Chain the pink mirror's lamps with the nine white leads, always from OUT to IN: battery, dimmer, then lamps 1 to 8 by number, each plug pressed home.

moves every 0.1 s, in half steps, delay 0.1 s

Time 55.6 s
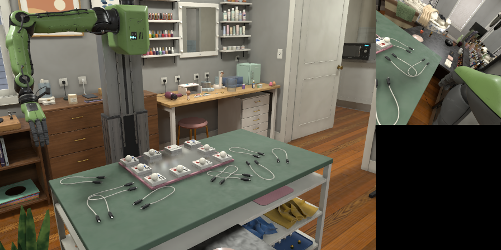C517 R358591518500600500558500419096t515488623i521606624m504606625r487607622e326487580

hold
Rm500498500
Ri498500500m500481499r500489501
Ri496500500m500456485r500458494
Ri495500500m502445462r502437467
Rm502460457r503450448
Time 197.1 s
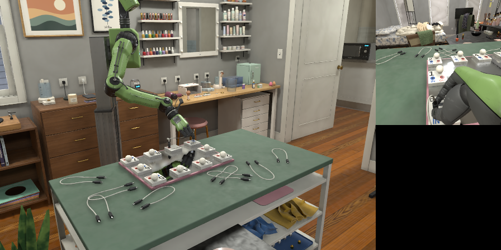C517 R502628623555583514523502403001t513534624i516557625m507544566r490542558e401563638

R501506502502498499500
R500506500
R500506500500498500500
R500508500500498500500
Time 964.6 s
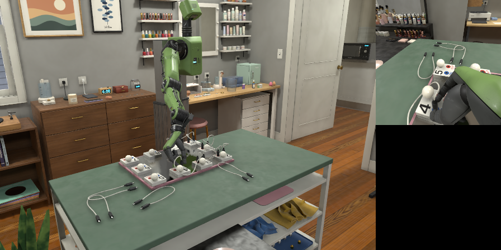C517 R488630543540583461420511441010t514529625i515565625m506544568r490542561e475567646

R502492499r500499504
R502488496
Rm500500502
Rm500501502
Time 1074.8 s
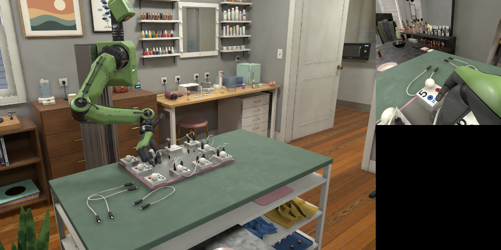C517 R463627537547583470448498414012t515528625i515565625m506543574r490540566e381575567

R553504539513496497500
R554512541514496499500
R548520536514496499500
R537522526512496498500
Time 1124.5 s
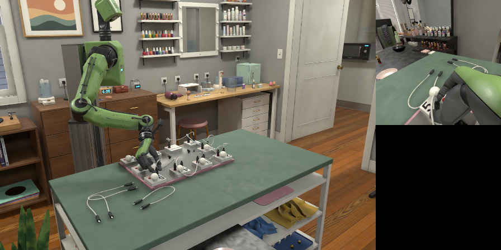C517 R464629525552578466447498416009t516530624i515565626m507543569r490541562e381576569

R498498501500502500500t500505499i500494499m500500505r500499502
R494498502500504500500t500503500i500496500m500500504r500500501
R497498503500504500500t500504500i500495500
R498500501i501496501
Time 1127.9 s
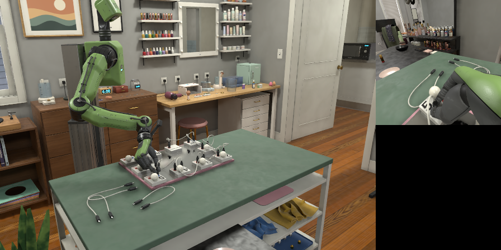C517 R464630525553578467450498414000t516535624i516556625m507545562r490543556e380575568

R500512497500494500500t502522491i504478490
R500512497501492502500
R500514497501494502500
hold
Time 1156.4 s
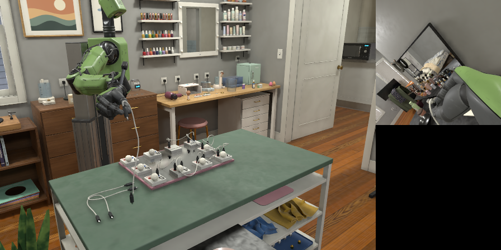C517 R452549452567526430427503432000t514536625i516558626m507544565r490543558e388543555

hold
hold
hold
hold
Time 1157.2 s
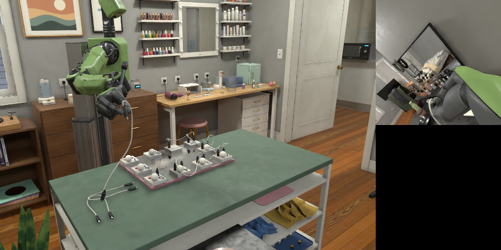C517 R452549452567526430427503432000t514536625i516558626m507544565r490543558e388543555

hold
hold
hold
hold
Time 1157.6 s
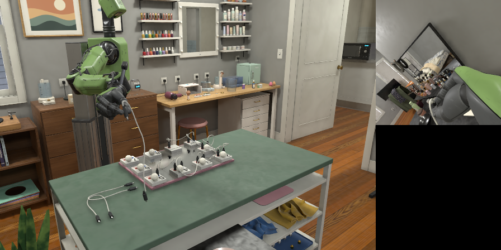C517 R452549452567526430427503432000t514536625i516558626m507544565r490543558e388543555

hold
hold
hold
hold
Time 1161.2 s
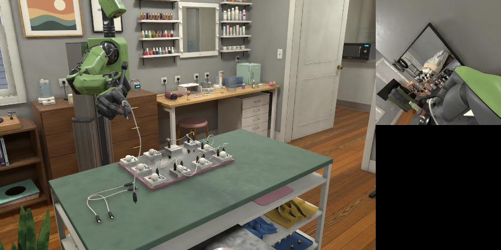C517 R452549452567526430427503432000t514536625i516558626m507544565r490543558e388543555

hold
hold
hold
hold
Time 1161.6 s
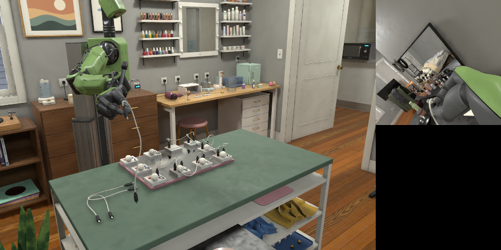C517 R452549452567526430427503432000t514536625i516558626m507544565r490543558e388543555

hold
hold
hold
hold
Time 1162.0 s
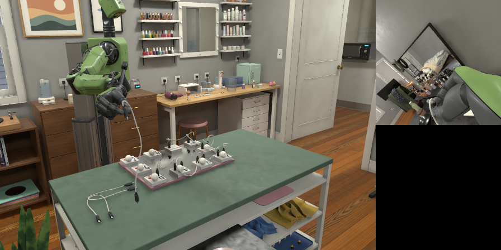C517 R452549452567526430427503432000t514536625i516558626m507544565r490543558e388543555

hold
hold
R498510504503502503500
R498522507504502505500
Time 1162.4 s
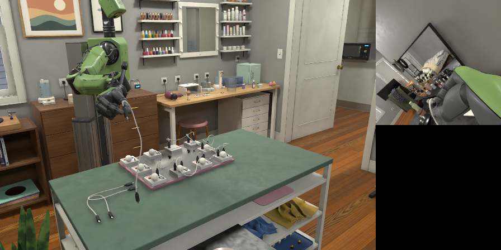C517 R452549452566526430427503432000t514536625i516558626m507544565r490543558e388543555

R499536514505504506500
R497546518508506509500
R497562528510508512500
R498574538514510514500
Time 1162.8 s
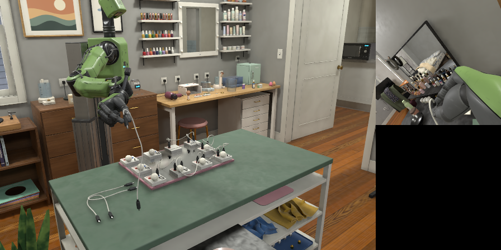C517 R451558455562533429424502434000t514536625i516558626m507544565r490543558e388545556

R501580551516510516500
R504580561516508516500m500500501r500499501
R507574572514506517500t502509497
R510568580516506516500t502510497i502490497
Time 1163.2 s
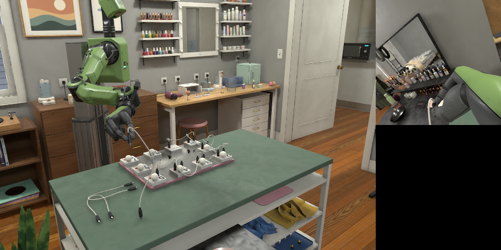C517 R451574465553546429420500440000t514536625i516558626m507544566r490542558e387552558

R511560585514504514500t502512497i502488496m500501498r500501499
R512558589514502514500t502513496i502487495r500501498
R512554589515500511500t502514496i502485495
R510552590515500508500t502515495i503484494m500500499r500500498
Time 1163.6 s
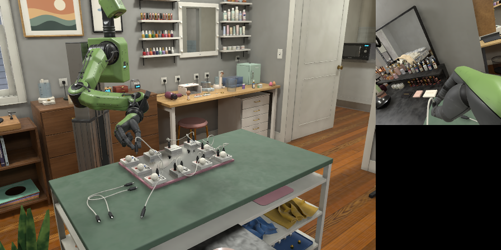C517 R453587483546559433419497442000t514536625i516557626m507545564r490543557e385558561

R510552590515498508500m500500499
R512552589515496506500
R513556588517494504500
R513558585517492502500
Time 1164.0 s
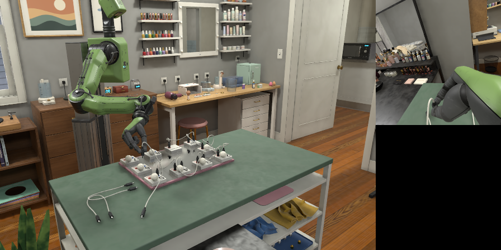C517 R455599502544567440420500440000t514536625i516557626m507545563r490543556e384566565

R510564578517492502500
R506566567518494500500t502511496i501489496r500501500
R505558553516496500500t502508498i501492498r500500501
R503546539511496501500m500500501
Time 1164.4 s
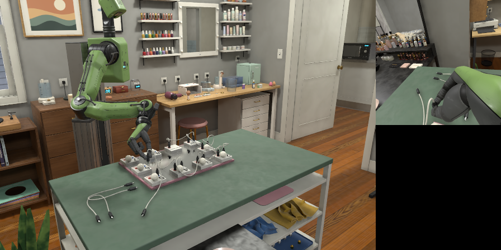C517 R457612517546574451423506437000t514536625i516558626m507545563r490543556e382574571

R501524520506498501500m500499502r500499502
R501510507t501508498i501491497
hold
hold
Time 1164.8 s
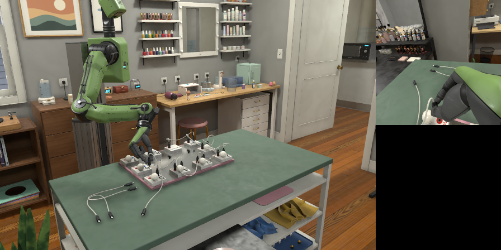C517 R457616521547576454423509436000t514536625i516558626m507544565r490542558e382577573

R501500502500500500500
hold
hold
hold
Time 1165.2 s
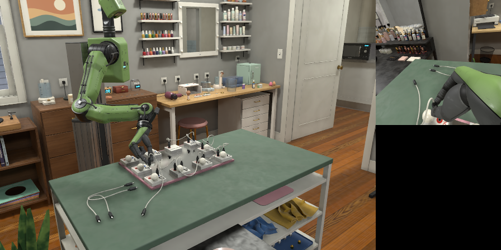C517 R457616521547576454424509436000t514536625i516558626m507544565r490542558e382577574

hold
hold
hold
hold
R499520496500488503500
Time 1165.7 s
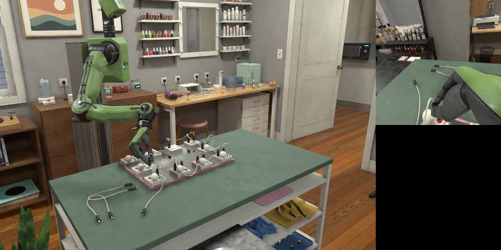C517 R457616521547576454424509436000t514536625i516558626m507544565r490542558e382577574

R498540491500478503500
R496546493500474503500m500500501r500500501
R497538497500478500500t501510497i501490497
R499528498500482500500t501509497i501491497m500500499r500500499
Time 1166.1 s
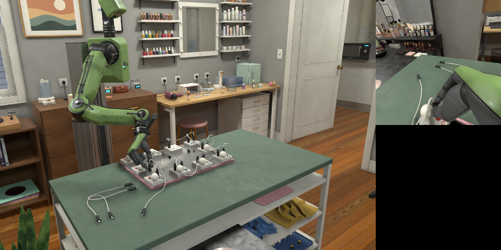C517 R457623520551577461433507426000t514536625i516558626m507544566r490542558e379577574

R500520500500488500500t501508498m500500499r500500499
R500510500m499500500r499500500
R498506501500498500500m500500501r500500501
Ri501492498
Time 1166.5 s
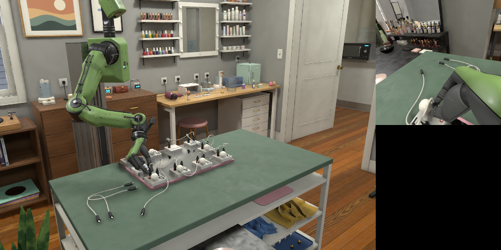C517 R457627520554577465439508422000t514535625i516557626m506544565r490542558e376577574

hold
hold
hold
R503498500
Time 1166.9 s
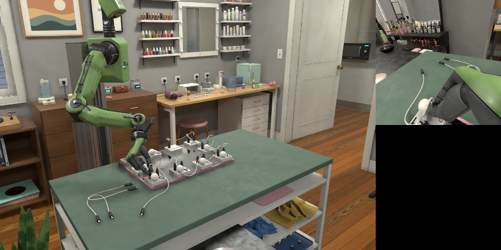C517 R457627520554577465439507421000t514536625i516558627m507544566r490542558e376577574

hold
hold
R500500500
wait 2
R498502501501502502500
R498502501502506506500
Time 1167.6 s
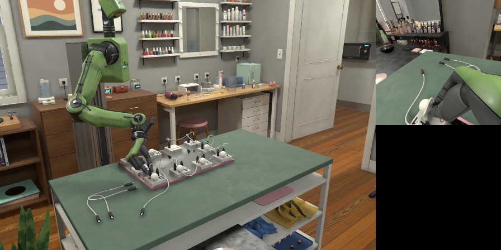C517 R457627520554577465439508421000t514536625i516558627m507544566r490542558e376577574

hold
R501500502
hold
hold
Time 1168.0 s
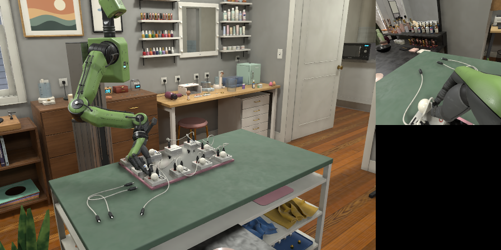C517 R457627520551578465436507423000t514536625i516558627m507544566r490542558e378578575

R498500501
hold
R498502501500498500500
R500504500
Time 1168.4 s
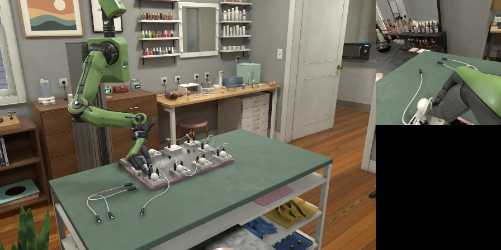C517 R456628520551578465437507423000t514536625i516558627m507544566r490542558e377578575

R500504500500496500500
R500504500
R500504500
Rt500509497i502491496
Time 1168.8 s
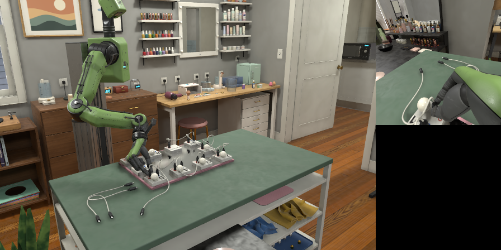C517 R456628520552578466438507422000t515536625i516558627m507544566r490542558e377578575

Rt500510497i502489496
Rt500511496i502489496m500500499r500500499
Rt500513496i502486496m500501498r500501498
R500502500500498500500t500515495i502485495
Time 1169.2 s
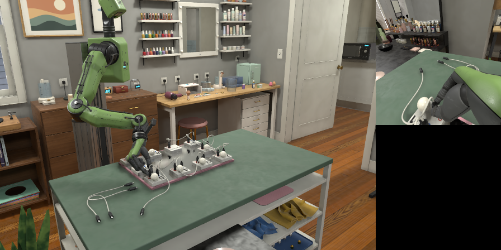C517 R456628520552578466438507422000t514536625i516557626m507544565r490542558e377578575

R500504500t501515495m500500498
R499506498500496500500i503485494r500500499
R500508497
hold
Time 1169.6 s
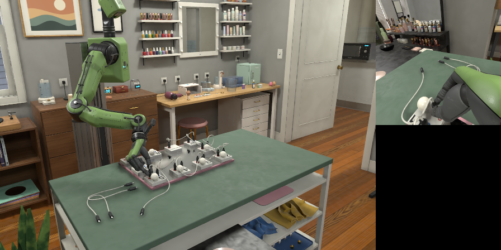C517 R456629520553578467440507420000t514536625i517557626m507545563r490543556e376578575

hold
R500504500
hold
hold
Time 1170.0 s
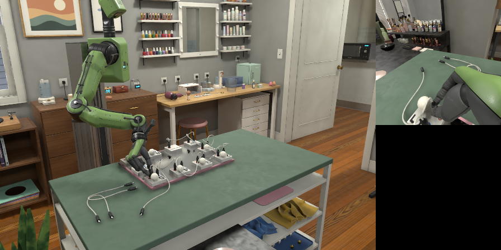C517 R457629520553578467440507420000t514536625i517556626m507545563r490543556e376578575

hold
R499504498
R497506497
R497506497501498502500
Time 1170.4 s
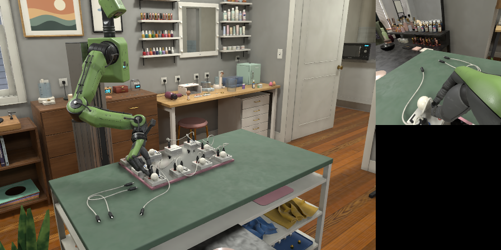C517 R456629520553578467440507420000t514536625i517556626m507545563r490543556e376578575

R499508498
hold
hold
hold
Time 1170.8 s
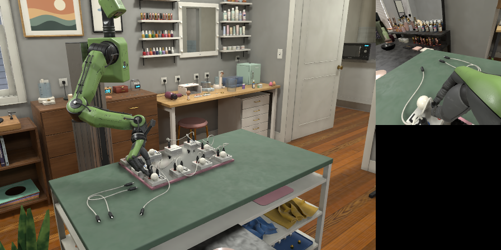C517 R456629520553578467441507420000t514536625i517556626m507545563r490543556e376578575

R497506497500498500500
R497508497
hold
Rt503515495
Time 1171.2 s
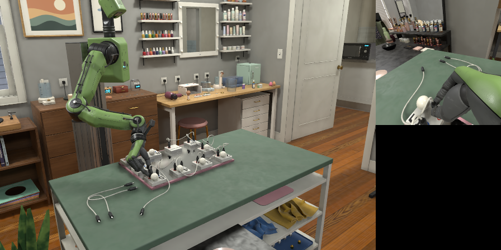C517 R456630520554578468441507419000t514536625i517556626m507545563r490543556e375577575

R502504496501502502500
R502502496t502512497i501490497
Rt500504499i500497499
Rt500499500i500501500
